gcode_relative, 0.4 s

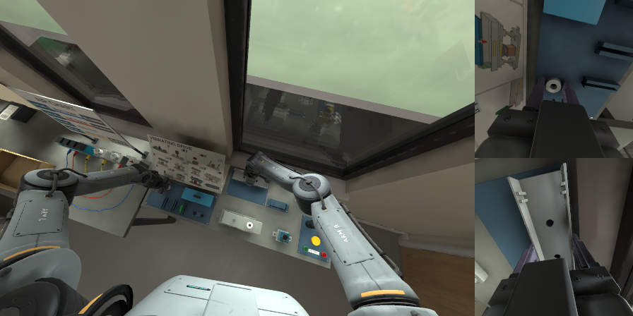R 454 -40 26, 0 0 -100, 99 -15 0, 66. L 333 451 15, 0 0 -100, -99 15 0, 36. Base. Head 8 69. Camera 215 8 966, 36 5 -93, 14 -99 0

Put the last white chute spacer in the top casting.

T1 G91 G1 X0.0 Y0.0 Z0.0 A0.0 B0.0 C0.0 S55.7
T2 G91 G1 X-0.5 Y-2.8 Z4.5 A0.0 B0.0 C0.0 S0.3
